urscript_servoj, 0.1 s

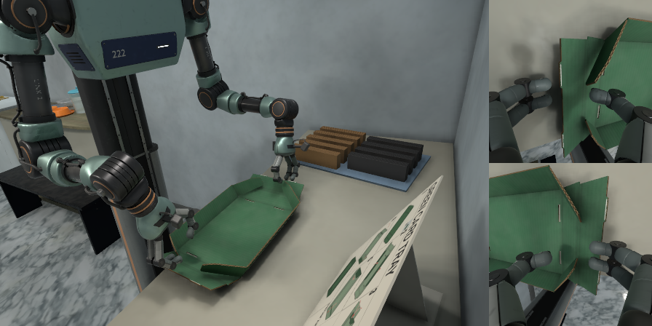R joints -9 9 108 29 -89 87, 399 -193 89, 15 35 -92, 15 -93 -33, 45, tips 0 -32 130, 12 31 131, -12 30 131. L joints -10 14 102 31 -81 95, 396 237 48, 15 -30 -94, 4 -95 31, 46, tips 0 32 130, 12 -31 131, -12 -31 130. Torso joints 875. Base. Camera 876 -508 547, -59 68 -43, 78 62 -9
servoj([-0.1642, 0.1531, 1.8915, 0.5054, -1.5488, 1.5199]) # right
rq_move(164) # right
set_thumb([0.000, -0.032, 0.130]) # right
set_index([0.012, 0.031, 0.131]) # right
set_middle([-0.012, 0.030, 0.131]) # right
servoj([-0.1809, 0.2473, 1.7729, 0.5462, -1.4161, 1.6603]) # left
rq_move(161) # left
set_thumb([0.000, 0.032, 0.130]) # left
set_index([0.012, -0.031, 0.131]) # left
set_middle([-0.012, -0.031, 0.130]) # left
set_torso([0.875])
set_base([0.000, 0.000, 0.0000])

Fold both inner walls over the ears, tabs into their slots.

servoj([-0.1239, 0.1532, 1.7691, 0.4743, -1.4975, 1.5713]) # right
rq_move(163) # right
set_middle([-0.012, 0.031, 0.131]) # right
servoj([-0.1819, 0.2473, 1.7742, 0.5460, -1.4162, 1.6607]) # left
rq_move(162) # left
